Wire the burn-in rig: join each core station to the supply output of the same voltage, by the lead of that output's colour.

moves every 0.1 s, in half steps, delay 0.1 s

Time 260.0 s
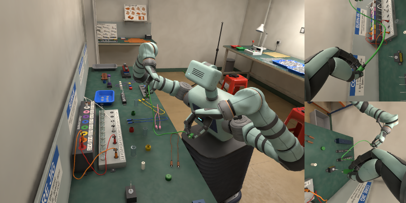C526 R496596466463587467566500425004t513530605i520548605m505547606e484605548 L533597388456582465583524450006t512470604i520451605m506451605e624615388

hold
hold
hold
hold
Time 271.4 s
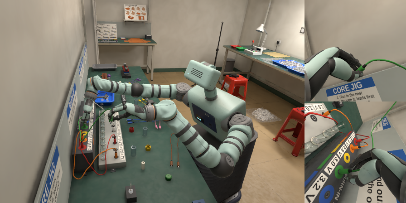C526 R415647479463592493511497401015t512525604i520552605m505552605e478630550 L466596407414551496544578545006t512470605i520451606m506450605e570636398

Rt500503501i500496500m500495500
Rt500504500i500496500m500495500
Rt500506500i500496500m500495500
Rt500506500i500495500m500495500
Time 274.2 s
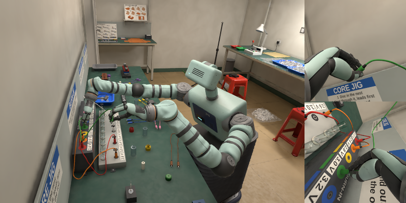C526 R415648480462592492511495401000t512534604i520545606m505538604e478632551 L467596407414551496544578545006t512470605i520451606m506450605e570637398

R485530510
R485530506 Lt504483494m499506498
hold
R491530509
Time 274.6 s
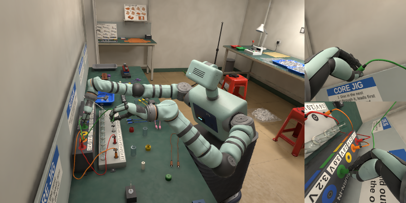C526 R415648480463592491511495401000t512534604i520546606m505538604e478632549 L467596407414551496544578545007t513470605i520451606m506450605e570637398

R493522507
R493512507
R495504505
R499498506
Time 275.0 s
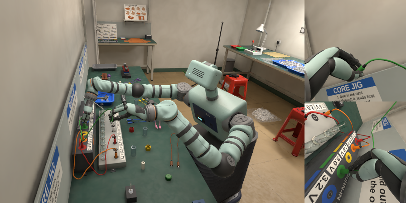C526 R415648480463593492511496401000t513534604i520546606m505538604e478631550 L467597407414551496544578545006t513470605i520451606m505451605e570637398

R501492506
R501490504
R504490502
hold
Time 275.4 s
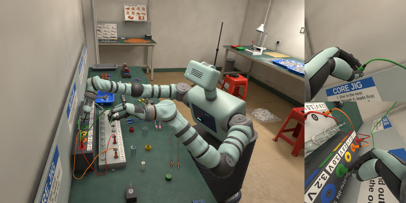C526 R414647480463593493511497401000t514535604i520547606m505538604e478631550 L466596407414551496544578545006t513470605i520451606m505451605e570636398

hold
Ri498492497
hold
Rt500504498i499497498m501503499
Rt499493500i500506499m501513501
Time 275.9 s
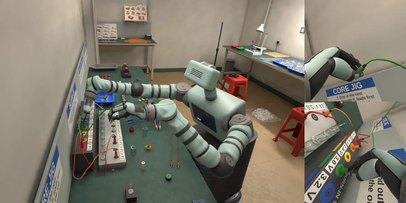C526 R414647480463593493511497401000t514536604i520546606m505539604e478631550 L466596407414551496544578545006t513470605i520451606m505451605e570636398

Rt499485501i501512500m501519501
Rt499484501i501511499m500518501
Ri499508499m500512500
Rt500496500i499503500m500504500
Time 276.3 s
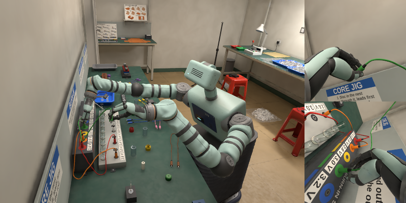C526 R414646480462592493511497401025t513521604i521558605m506559605e478630550 L466596407414551496544578545006t513470605i520451606m505451605e570636398

Rm499500500
R504498502i500499500m500499500
Ri500499500m500499500
hold
R506496501
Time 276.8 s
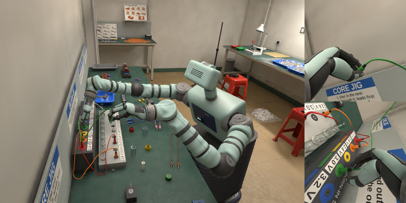C526 R414647480462592493511497401026t513520604i520559605m505559605e478630550 L466596407414551496544578545006t513470605i520451606m505451605e570636398

R508490501
R512476504
R516460504
R520440505
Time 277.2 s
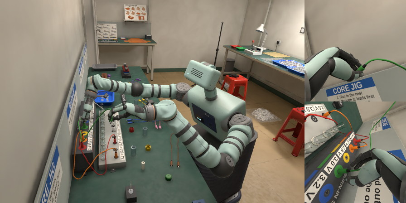C526 R415643480462592493511497401026t513520604i520559605m505559605e478628551 L466596407414551496544578545006t513470605i520451606m505451605e570636398

R526426503500502500500
R533420498499508494500
R539426491496518487500t500498500i500502500m500502500e508454487
R546444484495530479500
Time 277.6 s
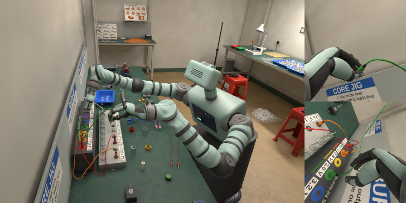C526 R421628480465594494506496400026t513520604i520559605m505559605e480619550 L466596407414551496544578545006t513470605i520451606m505451605e570636398

R551458478494538471500
R556466473492542469500
R558470471490544468500
R556472473490544466500 L505498505
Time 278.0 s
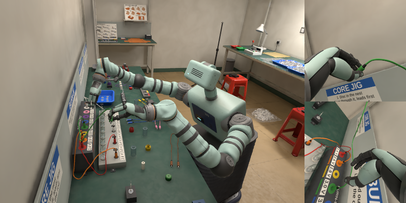C526 R433620474484599497475493403030t513518604i520560605m505561605e481614550 L466596407414551496544578545006t513470605i520451606m505451605e570637398

R556470475490544466500 L509498511
R558470473490544466500 L517502522502498500500
R556472473492544467500 L526506536
R556472475492546467500 L529510544
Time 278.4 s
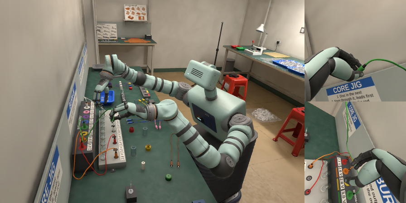C526 R445614468508599491443497418030t513518604i520560605m505561605e483608547 L469597411414551496544577546006t513470605i520451606m505451605e570639398

R558472475490546466500 L532512548
R558472475490544466500 L534512551
R558472475492544467500 L534510553e498512502
R558472475492544467500 L532510552
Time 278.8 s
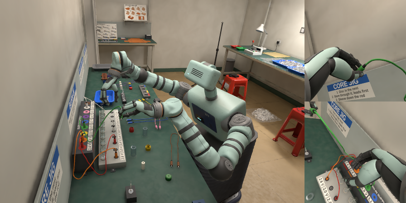C526 R458608462527594479420511442030t513518604i520560605m505561605e486602545 L475600421414551496543578546006t513470605i520451606m505451605e570642398

R558474475490544466500 L534512551
R557474477490546466500 L534512551
R557474477492546467500 L532510550
R557474477492542469500 L532510550
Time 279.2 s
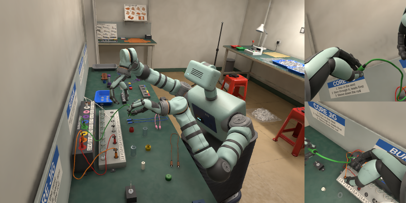C526 R471602456540583462409530471030t513518604i520560605m505561605e490596543 L482604432414551495543578546006t513470605i520451606m505451605e568646400

R553476479492538471500 L530510546e488510513
R538480485495530477500 L522506535
R525486491496520485500 L515504522
R515494496 L509502511
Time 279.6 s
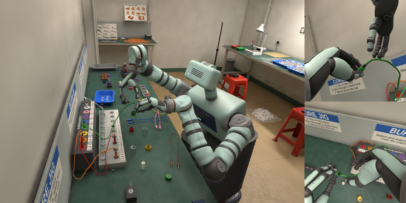C526 R481598451543573447412546492030t513518604i520560605m505561605e493591541 L488606441414551496543578546006t513470605i520451606m505451605e565647403

R504496501500502498500
hold
L502496502
L502496502
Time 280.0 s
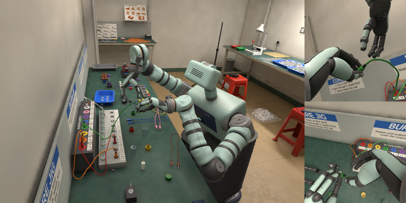C526 R482598450543572446413548494030t513518604i520560605m505561605e493591541 L488606441414551496544577546006t513470605i520451606m505451605e565647403

R504500501500502502500
R509506495500504502500
R511514489500506502500
R516522482501510504500 Lt502483494m499506497
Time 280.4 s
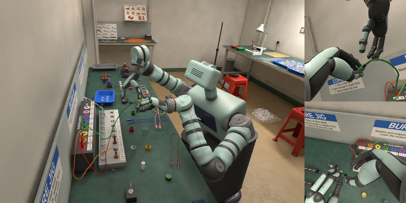C526 R483600449541573445412547497030t513518604i520560605m505561605e493591541 L488606442414551496544577546006t513470605i520451606m505451605e565647403

R519524480501512506500
R516522482501508504500
R512516485502504502500
R507510491
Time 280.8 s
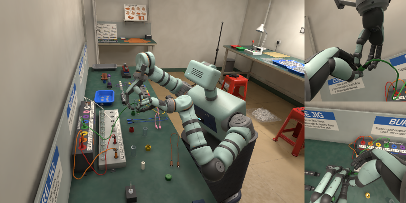C526 R486605444535575443410544503030t513518604i520560605m505561605e494591538 L488606441414551496544577546006t512470605i520451606m505451605e565647403

R504504499
hold
hold
Rt500503500i500497500m500497500
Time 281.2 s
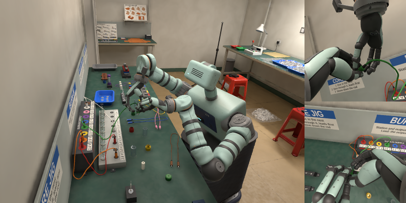C526 R486606444535575443410544503030t513518604i520560605m505561605e494591538 L488606441414551496544577546006t512470605i520451606m505451605e565647403

Rt500506500i500495500m500495500
Ri500495500m500495500
Rt500505500i500495500m500495500
Rt500504500i500495500m500495500
Rt500504500i500495500m500495500
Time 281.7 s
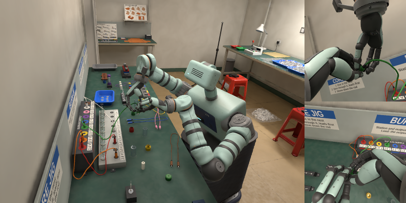C526 R486606444535575443410544503018t513524605i520554605m505555605e494591538 L488606441414551496544577546006t512470605i520451606m505451605e565647403

Rt499505500i500494500m500495500
Rt499505500i500494500m500495500
Rt499506500i500494500m500495500
Rt500507500i500499500m500495500
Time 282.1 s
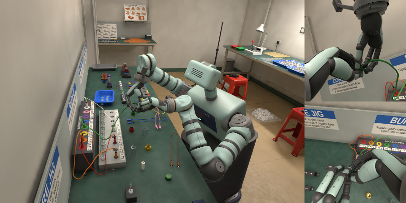C526 R486606444535575443410544503008t513527605i521549606m505549605e494591538 L488606441414551496544577546007t512470605i520452606m505451605e565647403

Rt500504499i499497499m500499499
R504498501t500508497i499495498m500497498
Rt500512495i498492497m499495497
Rt500511496i498493498m499496498
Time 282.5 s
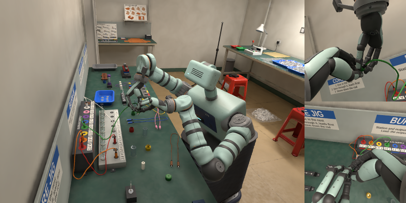C526 R486606444535575443410544503006t513529605i521548606m506547605e494591538 L488606441414551496544577546007t512470605i520452606m505451605e565647403

hold
Rm500496498
Ri499493497
hold
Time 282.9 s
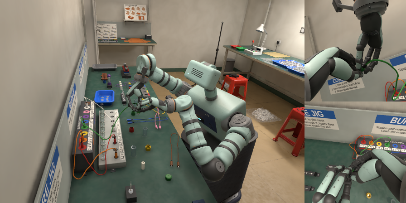C526 R486606444535575443410544503005t513529605i520548606m505547605e494591538 L488606441414551496544577546007t512470605i520452606m505451605e565647403

hold
Lt502489497i499506498m500503499
Lt501497500i500501500m500501500
Lt500501500i500499500m500499500
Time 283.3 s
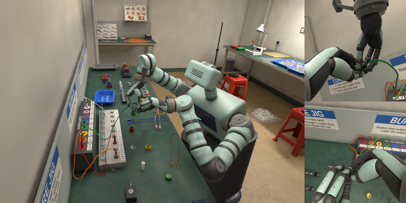C526 R486606444535575443410544503005t513529605i521547606m505547605e494591538 L488606441414551496544577546007t512471605i520451606m505451605e565647403

Li500498500m500498500
Lt500501500i500498500m500497500
Rt501509497 Lt500502499i500497500m500497500
Lt500506499i500494500m500494500
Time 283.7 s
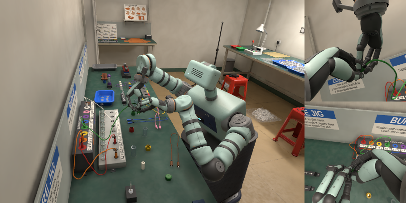C526 R486606444535575443410544503005t512530605i521547606m505547605e494591538 L488606441414551496544577546012t512473605i520449606m505448605e565647403

Lt501506499m500496500
Ri498494498 Lt501503500
hold
L504496502m501500500
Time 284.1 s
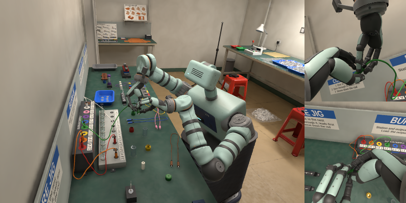C526 R486606444535575443410544503005t512529604i521547606m505547605e494591538 L488606441414551496544577546022t512478604i520444606m505444605e565647403

L508494503t500499500
L514490502
R502498502 L524484503
R498502504501496504500 L530480504
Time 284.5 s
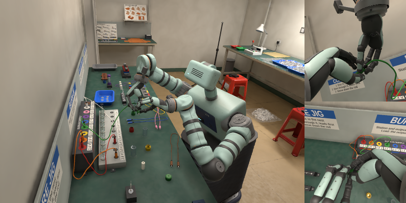C526 R486606444535575443410544503005t512529604i520547606m505547605e494591538 L490605441414551496544577546021t513478605i520444606m506444605e565647403

R491510507507486511500 L534478502
R485520510512478518500 L534482500501500496500
R478530513515468526500 L531492492499502490500e514488486
R474538517518462531500 L528500485498504486500e525488477
